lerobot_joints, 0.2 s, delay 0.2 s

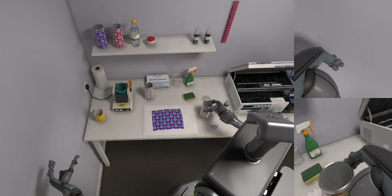R joints -22 27 121 -18 -60 115, 439 -517 133, 70 9 -71, 13 -99 0, 83, tips 18 6 148, 28 108 149, 7 105 149, -12 48 78, -25 46 71. L joints 2 74 115 30 -27 149, 661 515 533, 76 -66 -2, -63 -73 28, 114, tips 18 13 147, 28 -124 148, 8 -124 149, -12 -47 79, -26 -46 71. Torso joints 858. Camera 114 465 1446, 45 -43 -79, -72 -70 -3
{"right_j1.pos": -22.4, "right_j2.pos": 27.0, "right_j3.pos": 121.0, "right_j4.pos": -17.6, "right_j5.pos": -59.7, "right_j6.pos": 115.4, "right_grip.pos": 73, "right_thumb_x.pos": 18.1, "right_thumb_y.pos": 5.5, "right_thumb_z.pos": 147.9, "right_index_x.pos": 27.9, "right_index_y.pos": 107.6, "right_index_z.pos": 149.3, "right_middle_x.pos": 7.4, "right_middle_y.pos": 105.0, "right_middle_z.pos": 148.7, "right_ring_x.pos": -11.8, "right_ring_y.pos": 47.9, "right_ring_z.pos": 78.4, "right_little_x.pos": -25.0, "right_little_y.pos": 46.4, "right_little_z.pos": 70.9, "left_j1.pos": 2.4, "left_j2.pos": 74.2, "left_j3.pos": 114.7, "left_j4.pos": 30.4, "left_j5.pos": -27.5, "left_j6.pos": 148.8, "left_grip.pos": 100, "left_thumb_x.pos": 17.9, "left_thumb_y.pos": 12.9, "left_thumb_z.pos": 146.9, "left_index_x.pos": 28.2, "left_index_y.pos": -124.0, "left_index_z.pos": 148.5, "left_middle_x.pos": 7.6, "left_middle_y.pos": -124.4, "left_middle_z.pos": 149.1, "left_ring_x.pos": -12.0, "left_ring_y.pos": -47.5, "left_ring_z.pos": 79.0, "left_little_x.pos": -25.6, "left_little_y.pos": -46.3, "left_little_z.pos": 71.0, "t1.pos": 858.4}

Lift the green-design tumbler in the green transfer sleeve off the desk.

{"right_j1.pos": -22.3, "right_j2.pos": 26.8, "right_j3.pos": 120.8, "right_j4.pos": -17.7, "right_j5.pos": -59.6, "right_j6.pos": 115.3, "right_grip.pos": 64, "right_thumb_x.pos": 18.1, "right_thumb_y.pos": 10.1, "right_thumb_z.pos": 147.9, "right_index_x.pos": 27.9, "right_index_y.pos": 99.6, "right_index_z.pos": 149.3, "right_middle_x.pos": 7.4, "right_middle_y.pos": 100.8, "right_middle_z.pos": 148.9, "right_ring_x.pos": -12.0, "right_ring_y.pos": 48.4, "right_ring_z.pos": 78.9, "right_little_x.pos": -24.6, "right_little_y.pos": 46.3, "right_little_z.pos": 71.0, "left_j1.pos": 2.4, "left_j2.pos": 74.1, "left_j3.pos": 114.7, "left_j4.pos": 30.4, "left_j5.pos": -27.5, "left_j6.pos": 148.7, "left_grip.pos": 100, "left_thumb_x.pos": 17.9, "left_thumb_y.pos": 12.6, "left_thumb_z.pos": 147.0, "left_index_x.pos": 28.2, "left_index_y.pos": -124.0, "left_index_z.pos": 148.5, "left_middle_x.pos": 7.9, "left_middle_y.pos": -124.5, "left_middle_z.pos": 149.1, "left_ring_x.pos": -12.1, "left_ring_y.pos": -47.6, "left_ring_z.pos": 79.7, "left_little_x.pos": -25.3, "left_little_y.pos": -46.3, "left_little_z.pos": 70.8, "t1.pos": 858.4}
